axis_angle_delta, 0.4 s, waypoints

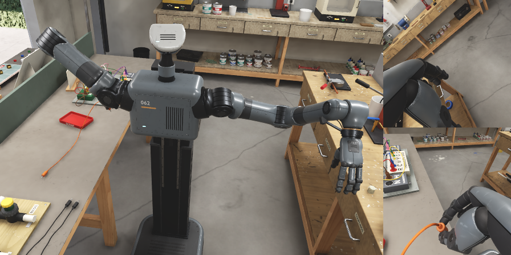R -250 -375 168, -22 -41 -88, -76 65 -11, 0, tips 15 36 122, 25 60 124, 6 45 63, -13 42 57. L 332 636 358, 0 0 -100, -100 0 0, 96, tips 17 13 122, 29 -106 123, 6 -107 125, -18 -107 121. Base. Camera 1158 217 1057, -82 -8 -56, -13 99 5

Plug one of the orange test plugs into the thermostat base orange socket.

right position: -2.5 0.8 0.7; rotation: -0.36 0.27 0.89 5.2; thumb: 0.3 0.7 -0.2; index: -0.1 -0.9 -0.3; middle: 0.0 0.0 0.0; ring: 0.0 0.1 -0.1
left position: 0.1 -0.1 0.0
base: 0.0 0.0 0.0
